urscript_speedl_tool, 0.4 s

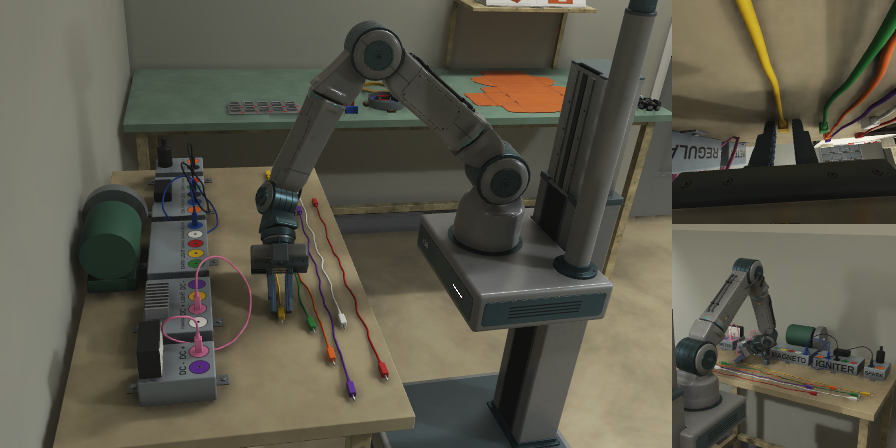R -65 764 1072, 10 64 -76, 99 -1 12, 19. Base. Camera 1580, 2 48 88, 100 -5 0

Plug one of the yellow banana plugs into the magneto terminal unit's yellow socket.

speedl(in_tool([0.003, 0.001, 0.003, 0.00, 0.00, 0.00]), a=5)
rq_move(255)
set_base([0.000, 0.000, 0.000])
